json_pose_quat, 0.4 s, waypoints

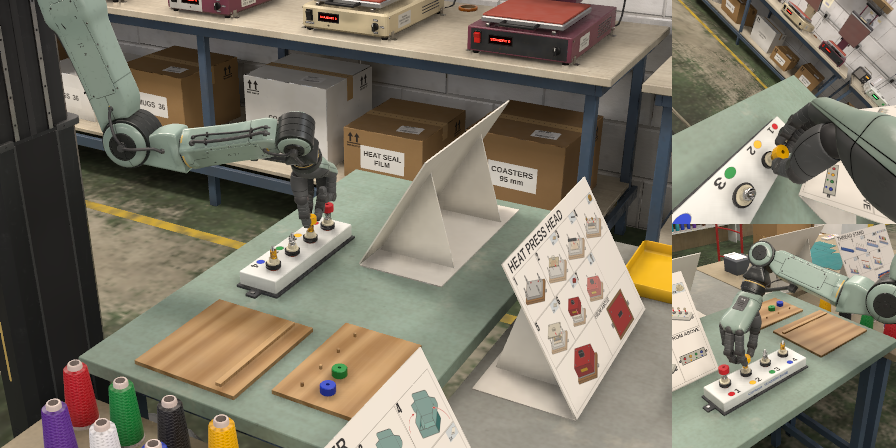R 458 266 97, -1 -1 -100, -29 96 0, 20, tips 20 37 148, 31 76 150, 8 76 150, -13 48 75. Base. Camera 1587 -1248 988, -52 74 -43, 82 57 -2
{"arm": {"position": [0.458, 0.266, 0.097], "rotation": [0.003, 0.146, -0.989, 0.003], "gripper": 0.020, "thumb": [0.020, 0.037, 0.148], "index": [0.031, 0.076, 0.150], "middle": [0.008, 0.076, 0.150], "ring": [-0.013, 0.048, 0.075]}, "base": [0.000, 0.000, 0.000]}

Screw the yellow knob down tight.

{"arm": {"position": [0.457, 0.266, 0.097], "rotation": [0.002, -0.179, -0.984, 0.002], "gripper": 0.004, "thumb": [0.021, 0.049, 0.145], "index": [0.030, 0.070, 0.148], "middle": [0.008, 0.068, 0.147], "ring": [-0.013, 0.049, 0.071]}}
